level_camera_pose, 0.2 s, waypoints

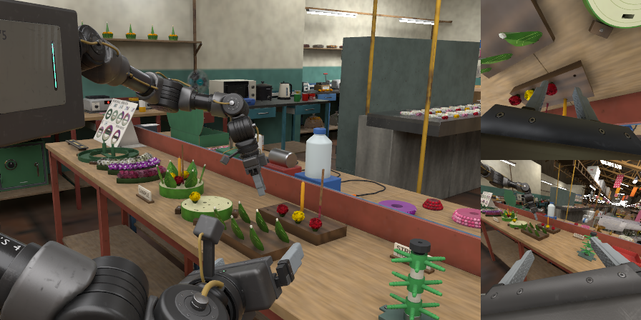R 24 275 564, 37 7 93, 88 -35 -33, 110. L 73 420 1381, 32 95 -3, 9 1 100, 49. Camera 1397, 0 23 97, 100 -1 0
R506569391537507593588465467110 L518605595532595497509501600049

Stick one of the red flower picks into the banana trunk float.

L530605591533594493520500598049
